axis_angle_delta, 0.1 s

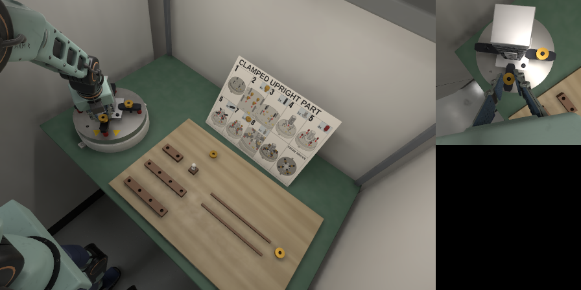R 415 288 147, 12 29 -95, 92 -38 0, 28. Base. Camera 203 -291 821, 48 27 -83, 64 -76 12

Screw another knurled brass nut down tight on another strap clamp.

position: 0.0 0.0 -0.4; rotation: -0.80 0.57 0.19 0.1; gripper: 0.0
